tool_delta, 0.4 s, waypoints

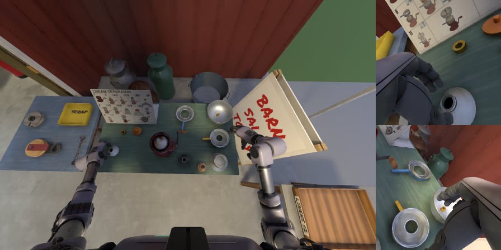R 280 702 184, 0 100 0, -50 0 87, 96, tips 15 -12 123, 26 105 124, 5 106 125, -16 106 122, -40 102 103. L -584 927 164, 0 100 0, 24 0 -97, 45, tips 15 -16 124, 23 -77 125, 5 -77 125, -11 -40 66, -27 -38 59. Base. Head 0 69. Camera 987, 0 93 36, 100 0 0

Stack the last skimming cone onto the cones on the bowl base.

R500500500t500500500i500500500m500500500r500500500 L502499526500500500501t500500500i500500500m500499500r500500500l500500500 B500500500 E499500
